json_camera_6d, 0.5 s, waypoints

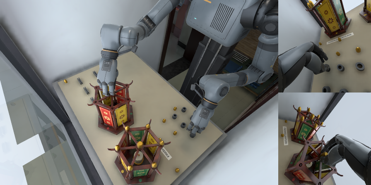R -115 -11 632, -6 62 78, -19 76 -62, 12, tips 17 32 123, 25 60 124, 6 61 125, -14 42 57. L 252 164 719, -4 60 80, 47 -70 54, 13, tips 16 -32 123, 25 -62 124, 6 -62 125, -13 -40 66. Base. Camera 748, 4 -61 -79
{"right": {"position": [-0.115, -0.011, 0.632], "rotation": [0.980, 0.187, -0.073, -0.191, 0.759, -0.623], "gripper": 0.012, "thumb": [0.017, 0.032, 0.123], "index": [0.025, 0.060, 0.124], "middle": [0.006, 0.061, 0.125], "ring": [-0.014, 0.042, 0.057]}, "left": {"position": [0.252, 0.164, 0.719], "rotation": [-0.882, -0.396, 0.256, 0.470, -0.696, 0.543], "gripper": 0.013, "thumb": [0.016, -0.032, 0.123], "index": [0.025, -0.062, 0.124], "middle": [0.006, -0.062, 0.125], "ring": [-0.013, -0.040, 0.066]}, "base": [0.000, 0.000, 0.000]}

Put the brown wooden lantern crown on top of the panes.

{"right": {"position": [-0.116, -0.005, 0.641], "rotation": [0.980, 0.187, -0.073, -0.191, 0.759, -0.623], "gripper": 0.000, "thumb": [0.018, 0.050, 0.117], "index": [0.024, 0.051, 0.122], "middle": [0.006, 0.051, 0.121], "ring": [-0.013, 0.042, 0.057]}, "left": {"position": [0.252, 0.164, 0.719], "rotation": [-0.882, -0.396, 0.255, 0.470, -0.696, 0.543], "gripper": 0.013, "thumb": [0.017, -0.032, 0.123], "index": [0.025, -0.061, 0.124], "middle": [0.006, -0.062, 0.124], "ring": [-0.013, -0.040, 0.067]}, "base": [0.000, 0.000, 0.000]}
